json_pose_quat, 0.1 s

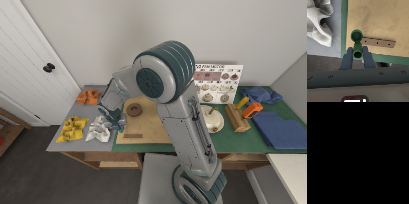R 280 385 109, 0 0 -100, 31 -95 0, 21. Base. Camera 0 159 717, 64 7 -77, 10 -99 0
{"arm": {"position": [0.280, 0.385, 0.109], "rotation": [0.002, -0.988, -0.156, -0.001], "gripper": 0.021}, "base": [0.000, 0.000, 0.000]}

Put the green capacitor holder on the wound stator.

{"arm": {"position": [0.291, 0.353, 0.136], "rotation": [-0.001, -0.994, -0.112, -0.001], "gripper": 0.015}}
